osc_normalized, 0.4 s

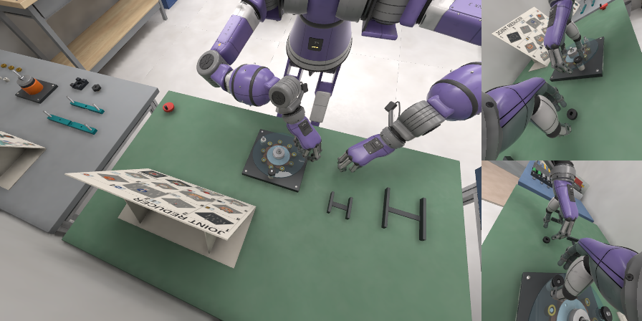R 463 75 58, 0 0 -100, 50 87 0, 47, tips 15 15 125, 24 77 126, 6 77 125, -10 40 66. L 459 225 44, 0 0 -100, -64 77 0, 35, tips 15 -22 124, 24 -72 125, 6 -71 125, -10 -40 66. Base. Camera 877 59 696, -42 -24 -88, -36 93 -8

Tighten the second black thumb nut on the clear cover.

[0.039, 0.176, 0.002, 0.000, 0.000, 0.000, 0.08, 0.010, 0.014, 0.000, 0.000, 0.000, 0.000, 0.000, 0.000, 0.000, 0.000, 0.000, 0.000, 0.000, 0.000, 0.000, 0.000, 0.000, 0.000, 0.27, 0.000, 0.000, 0.000, 0.000, 0.000, 0.000, 0.000, 0.000, 0.000, 0.000, 0.000, 0.000, 0.000, 0.000, 0.000]
